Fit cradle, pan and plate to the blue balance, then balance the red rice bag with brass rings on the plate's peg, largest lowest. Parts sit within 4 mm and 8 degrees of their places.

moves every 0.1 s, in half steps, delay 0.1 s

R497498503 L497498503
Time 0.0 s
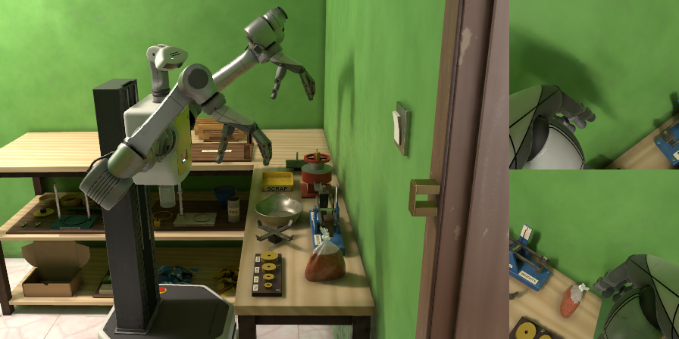C519 R489603578500600500600500491104t509490633i525612635m507613635r489613631e403613564 L527585685500600500400500509104t509510633i525388635m506387635r489387631e507554772

B499497500
B497490501
B494480503
L495498495 B491471504
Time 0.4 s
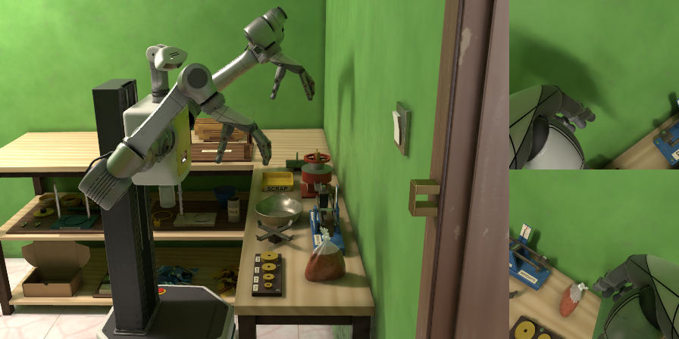C519 R488603573500600500600500491104t509490633i525612635m507613635r489613631e402614560 L525585681500600500400500509104t509510633i525388635m506387635r489387631e505554768

R495500495 B488462504
B485455505
B484448506
B483444507
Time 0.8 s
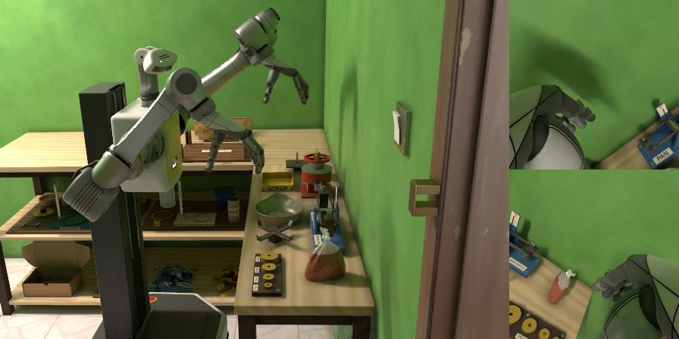C519 R482603557500600500600500493104t509490633i525612635m507613635r489613631e396614542 L518585665500600500400500507104t509510633i525388635m506387635r489387631e496554751

B482442507
B481441507
B482441507
B482443506
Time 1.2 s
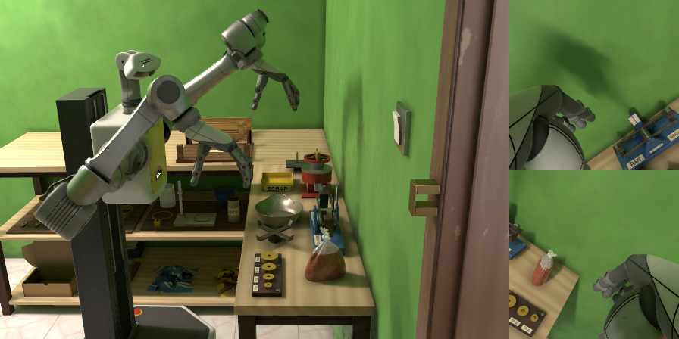C519 R475603531500600500600500495104t509490633i525612635m507613635r489613631e390613516 L508585639500600500400500505104t509510633i525388635m506387635r489387631e485554729

B483447506
B485453506
B488460505
B490469503
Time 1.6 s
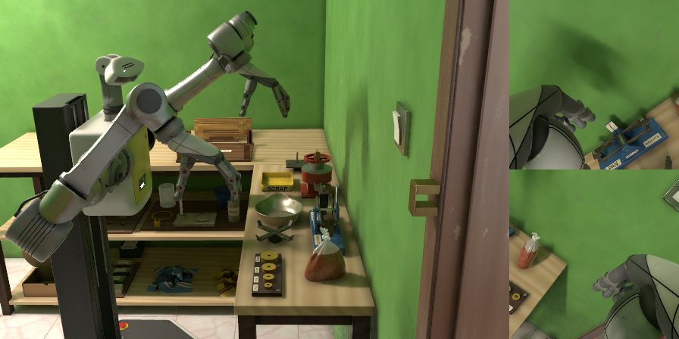C519 R470603514500600500600500497104t509490633i525612635m507613635r489613631e385613496 L502585623500600500400500503104t509510633i525388635m506387635r489387631e477554710

B493477502
B496487502
hold
hold
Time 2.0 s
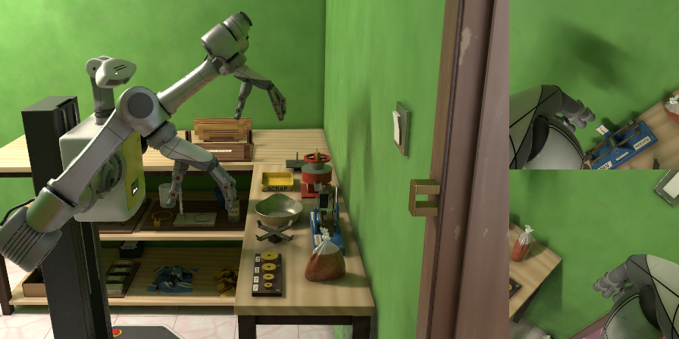C519 R469603508500600500600500497104t509490633i525612635m507613635r489613631e384613490 L500585618500600500400500503104t509510633i525388635m506387635r489387631e474554704

B500500500
R498500501500498500500
R500506500499494502500
R508514510499488504500e513506499
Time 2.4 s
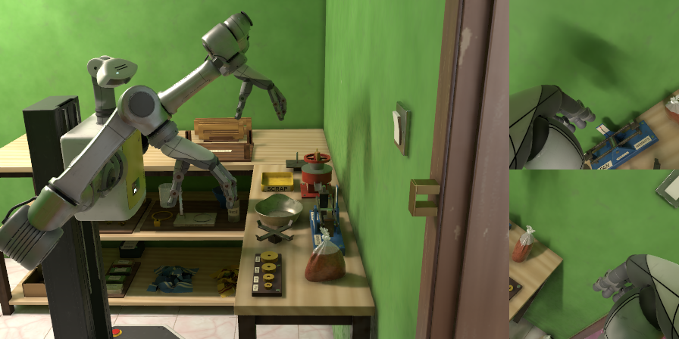C519 R469604509499600500600501500104t509490633i525612635m507613635r489613631e384613490 L500585618500600500400500503104t509510633i525388635m506387635r489387631e474554704

R516518525499480504500e521508499
R522524533498472506500e527510499
R525532538496466507500e531512500
R529538547496458507500e541512501
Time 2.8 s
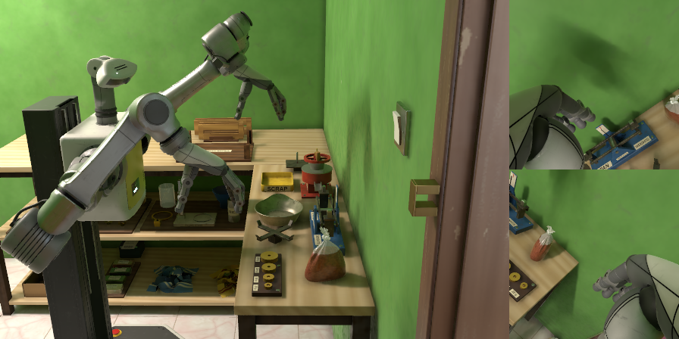C519 R475611516494600497597507523104t509490633i525612635m507613635r489613631e390615490 L500585618500600500400500503104t509510633i525388635m506387635r489387631e474554704

R531540554496452507500e548514500
R533540561497446505500e551508503
R535542570497442505500e557506505
R534540575497440505500e562504506
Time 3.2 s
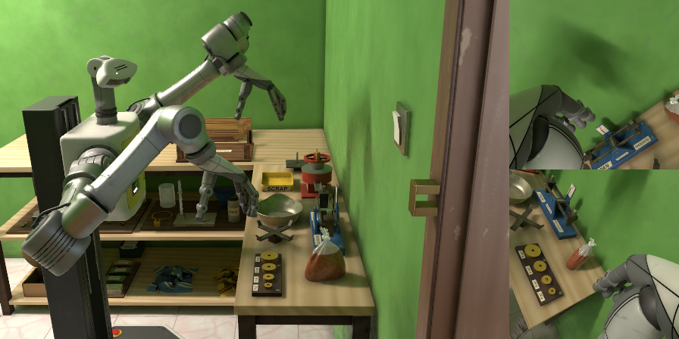C519 R481619527491599491582513556104t509490633i525612635m507613635r489613631e401616490 L500585618500600500400500503104t509510633i525388635m506387635r489387631e474554704

R533538579499438504500e564500509
R528534582499434502500e563492511
R523532583499436502500e565486513
R520528580499438502500e564484517 Le501500496
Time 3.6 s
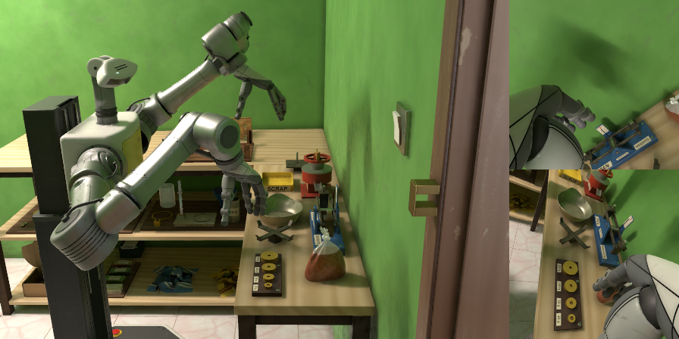C519 R489628546494599484542517589104t509490633i525612635m507613635r489613631e415613493 L500585618500600500400500503104t509510633i525388635m506387635r489387631e474554704

R515524576500440500500e559480518 Le499502498
R508522569500444500500e553474518
R504518561500450500500e547470519
R502514554502456501500e541474517
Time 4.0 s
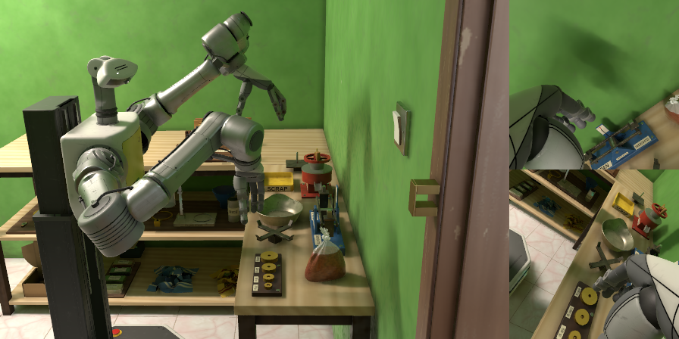C519 R491634560500598482502518598104t509490633i525612635m507613635r489613631e426608497 L500585618500600500400500503104t509510633i525388635m506387635r489387631e474554704

R500512548502462501500e533474515
R498510539502468501500e527474514
R497508528502474501500e522480512
R496504522502480501500e520484512
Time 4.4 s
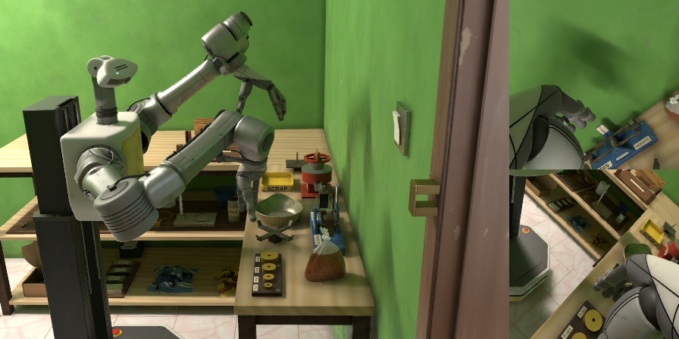C519 R491636567503598483481517597104t509490633i525612635m507613635r489613631e432602500 L500585618500600500400500503104t509510633i525388635m506387635r489387631e474553704

R496502515500486500500e512488508
hold
R499496504
hold
